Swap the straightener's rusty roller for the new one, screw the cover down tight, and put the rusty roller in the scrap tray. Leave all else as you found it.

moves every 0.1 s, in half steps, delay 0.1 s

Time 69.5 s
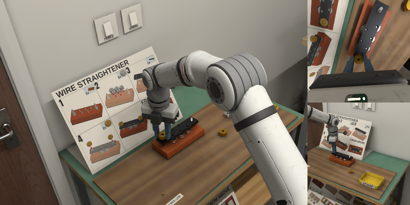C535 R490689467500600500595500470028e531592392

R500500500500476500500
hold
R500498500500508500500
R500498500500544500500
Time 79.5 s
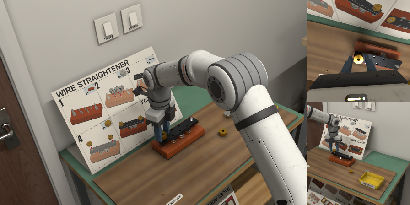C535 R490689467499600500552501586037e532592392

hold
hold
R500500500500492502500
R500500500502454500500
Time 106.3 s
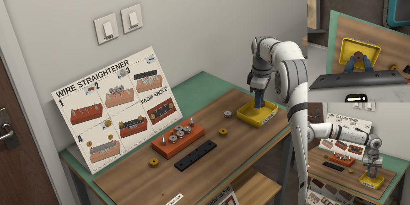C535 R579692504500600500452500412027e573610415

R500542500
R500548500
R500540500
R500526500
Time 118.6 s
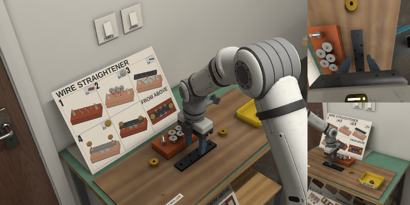C535 R516697457500600500565500424050e544583387

hold
hold
hold
R500514500
R500528500
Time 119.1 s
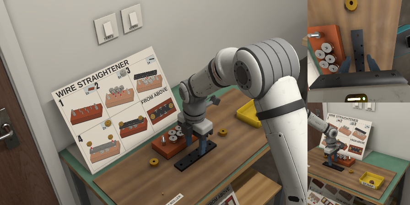C535 R516697457500600501564500423050e543583388

R500536500
R500532498
R500520498
hold
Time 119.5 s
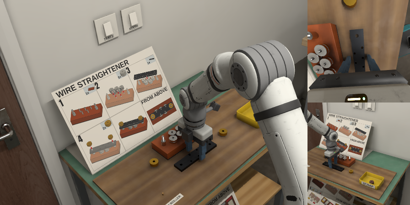C535 R516704457500600500564500423050e542586390

hold
R502500500500500500478
hold
hold
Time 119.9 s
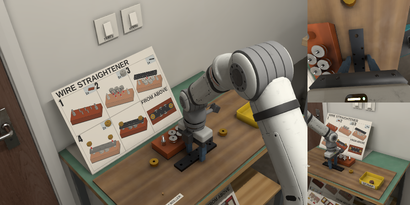C535 R516704457500600500564500423048e542586391

hold
hold
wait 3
R500484500
R500466500
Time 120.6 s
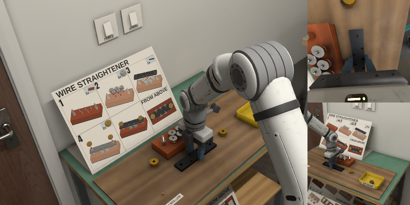C535 R516705457500600501564500423036e542586391

R500442500
R498424502
R488418517
R477426534
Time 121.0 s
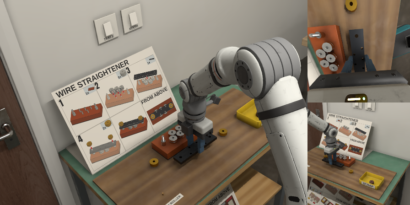C535 R516694458500600501564500423036e544582386

R462454558
R453480573
R453498573
R462502560
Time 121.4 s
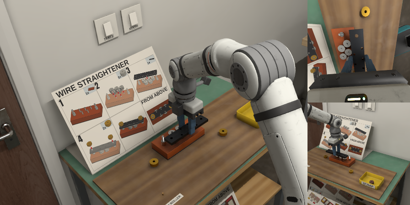C535 R509683468501600500564500423036e541586390

R478508536
R489516515
R496512504
hold
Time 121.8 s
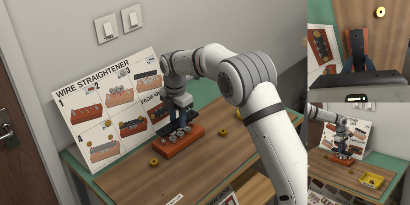C535 R503685477501600500564500423036e537594397

hold
hold
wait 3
R500502498
R500506498
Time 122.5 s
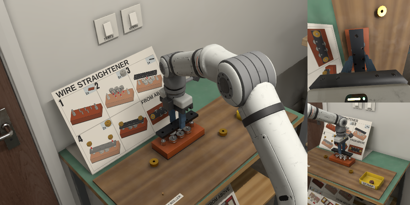C535 R503686477500600501564500423036e537594397

R500508498
R500510500
R500510500
R502510500
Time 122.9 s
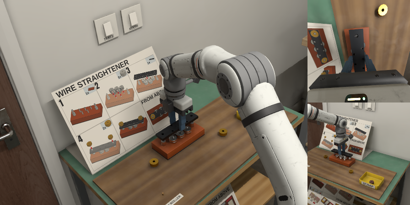C535 R503688477500600500564500423036e537594397

R502510500
R500510500
R500510498
R500510498
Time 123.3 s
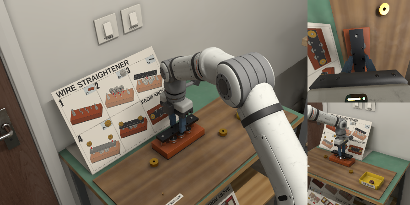C535 R503690477500600501564500423036e537595398

R500510500
R500512500
R502510500
hold
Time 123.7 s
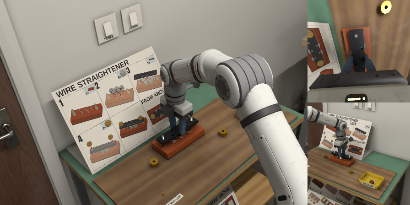C535 R503693477500600500564500424036e536596399

hold
R502502500500500500512
hold
hold
hold
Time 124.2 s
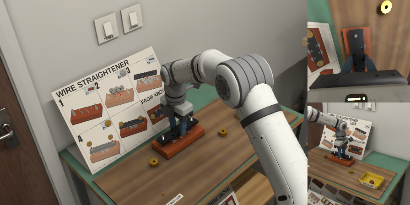C535 R503693477500600501564500424043e536596399

hold
hold
R500490500
R498472498
R486460485500490500497
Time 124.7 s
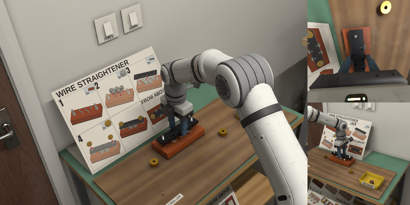C535 R503692477500600501564500424048e537596399

R468460461500474500500
R449472437500458500500
R438486422500446500500
R433500418500442498500
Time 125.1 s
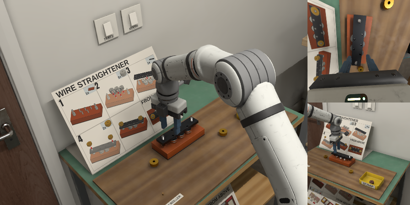C535 R495685468500600501580501440045e535590392

R434508420500440500500
R445522433498452500500
R465540455498472500500
R482550478500488500500
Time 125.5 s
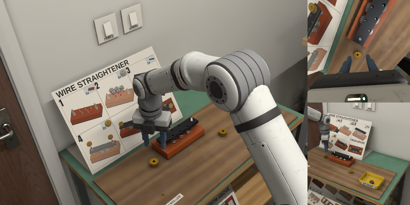C535 R483688452500600501597500474045e530586384

R493548491
R498532498
hold
R502504500
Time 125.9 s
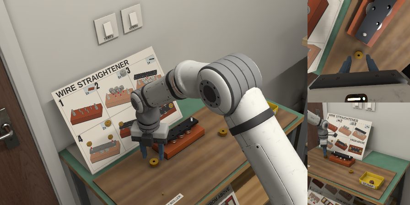C535 R481697451500600501597500477045e527588385

R502500500
hold
hold
hold
R500512500
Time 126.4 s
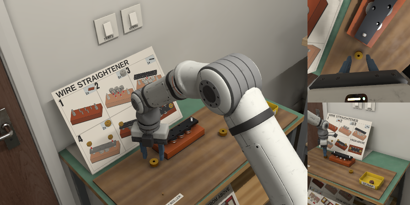C535 R481697451500600501597500477045e527589385

R500526502
R500534502
R500530502
R500518500
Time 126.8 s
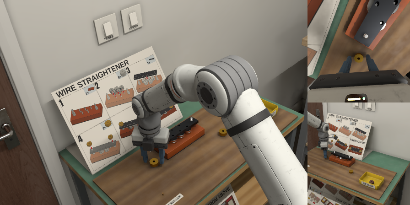C535 R481702451500600501597500477045e526590387

hold
hold
R500498500500500500477
hold
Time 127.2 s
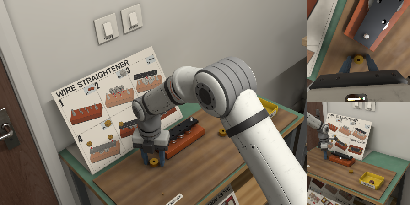C535 R481704451500600501597500477045e525592388

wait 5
R500500500500500500490
hold
hold
hold
hold
R500482500
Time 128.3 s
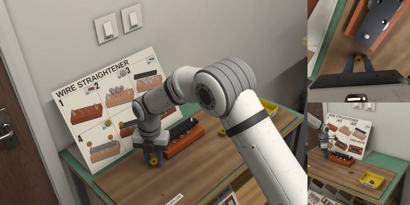C535 R481704451500600501597500477029e525592388

R500460500
R502432500
R504416504500498500500
R515416527500488500500
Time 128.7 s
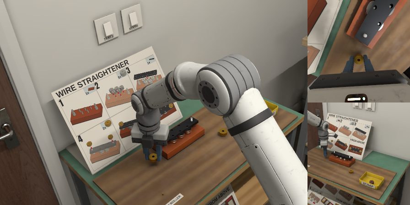C535 R481696451500600501597500477029e527588385

R529432551498478500500
R539464568498474500500
R539490570500474500500
R527510548502482500500
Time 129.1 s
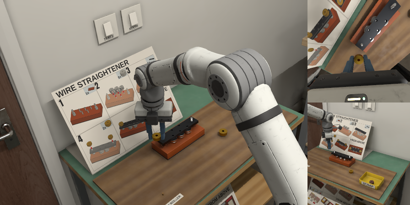C535 R487682460500600500599500490029e531587387

R510520521502490500500
R502514504
R500506500
hold
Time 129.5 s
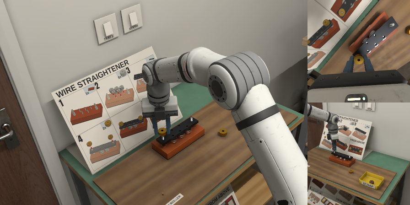C535 R490685467500600501600500499029e532590391

hold
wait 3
R500502500
R500506500
R500510500
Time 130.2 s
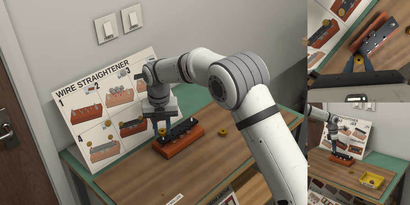C535 R490685467500600501600500499029e532591391

R500510500
R500510500
R500510500
R500508500
